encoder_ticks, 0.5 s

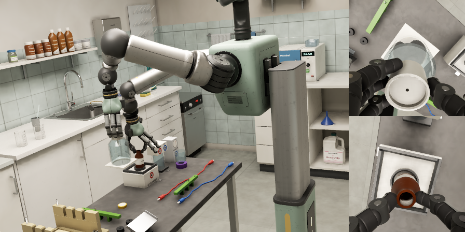R joints 92 -13 -121 47 -75 15 -45, 617 11 166, 4 -16 -99, -96 -29 0, 19, tips 0 -20 145, 23 92 137, 0 17 147, -23 91 138. L joints 123 39 -124 103 -73 22 -88, 537 250 333, 0 0 -100, 54 -84 0, 42, tips 0 31 144, 23 -14 146, 0 -29 146, -23 -18 146. Torso joints 928. Base. Camera -561 1554 792, 51 -82 -24, -86 -50 -11
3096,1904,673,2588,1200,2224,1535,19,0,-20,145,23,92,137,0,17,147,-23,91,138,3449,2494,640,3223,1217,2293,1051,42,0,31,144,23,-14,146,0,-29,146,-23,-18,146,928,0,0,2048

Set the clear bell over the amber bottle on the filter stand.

3082,1900,666,2578,1209,2219,1533,4,0,-17,144,23,92,137,0,12,146,-23,91,138,3450,2494,641,3222,1216,2294,1051,27,0,11,139,23,-7,143,0,-19,144,-23,-5,142,928,0,0,2048
